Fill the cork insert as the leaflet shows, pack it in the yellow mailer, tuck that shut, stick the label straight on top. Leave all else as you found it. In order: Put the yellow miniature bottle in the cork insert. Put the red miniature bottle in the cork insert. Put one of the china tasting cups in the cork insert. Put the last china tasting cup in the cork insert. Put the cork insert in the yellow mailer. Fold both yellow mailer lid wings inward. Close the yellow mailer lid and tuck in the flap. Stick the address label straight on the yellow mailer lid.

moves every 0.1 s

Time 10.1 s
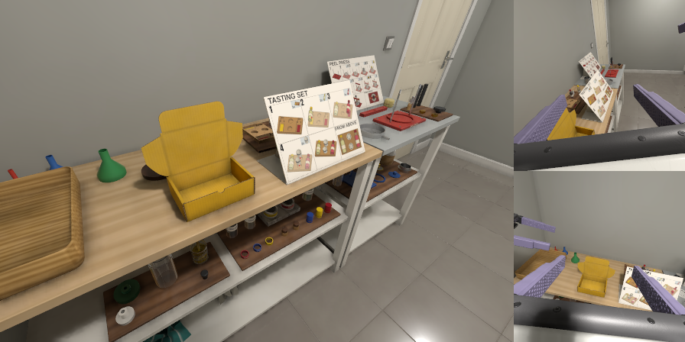C534 R535461316440536571577501564128e605505276 L469478327558527577581497441128e397526286

B500500497
B500500487
B500500474
R502500500 B500500460
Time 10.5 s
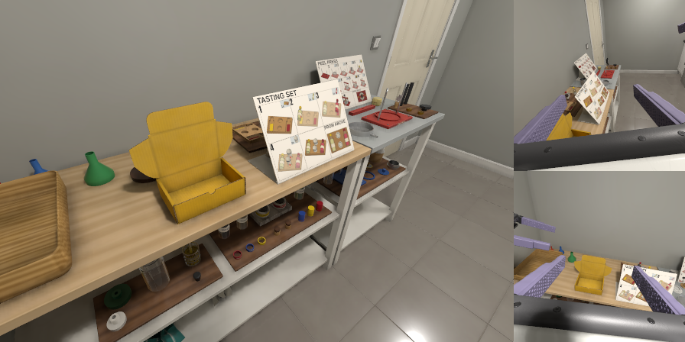C534 R535461316440536571577501564128e604505278 L469478327558527577581497441128e396526284

L502500500 B500500448
R502500499 B500500439
B500500432
B500500427
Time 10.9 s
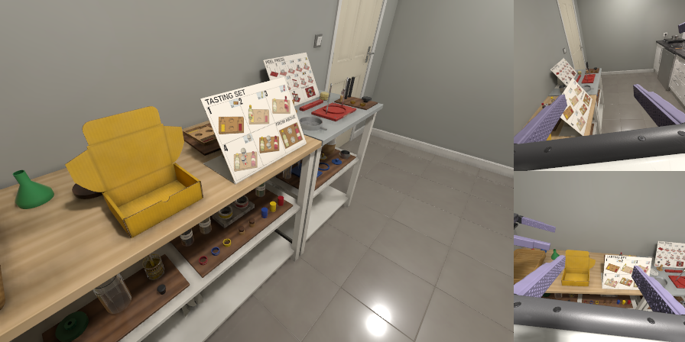C534 R535461316440536571577501564128e603506279 L469478327558527577581497441128e395526283

L501500500 B500500426
B500500428
B500500432
L499499500 B500500438
